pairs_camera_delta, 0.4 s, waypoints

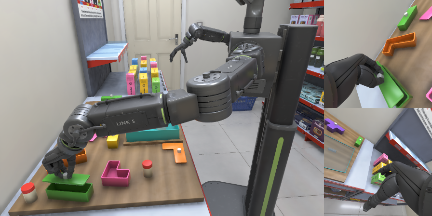R 106 -296 1292, 2 92 40, -96 -9 26, 81, tips 13 -10 103, 18 89 104, 3 90 105, -11 90 102, -24 88 86. L -268 184 574, 1 93 37, 96 9 -26, 7, tips 12 -29 105, 20 -47 105, 6 -50 105, -8 -36 47, -18 -35 43. Base. Camera 490, -2 -92 -40

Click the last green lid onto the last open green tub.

R: position x=+0 y=+0 z=+1 rotation rx=+0.0 ry=+0.0 rz=+0.1 thumb thumb_x=+0 thumb_y=+0 thumb_z=+0 | L: position x=+3 y=+13 z=+4 rotation rx=-0.6 ry=-0.5 rz=-0.1 grip=-7 thumb thumb_x=+1 thumb_y=-15 thumb_z=-5 index index_x=-1 index_y=+6 index_z=-2 middle middle_x=-1 middle_y=+7 middle_z=-3 ring ring_x=+0 ring_y=+1 ring_z=+1 little little_x=+0 little_y=+0 little_z=+0 | base forward=+0 left=+0 turn_left=+0.0
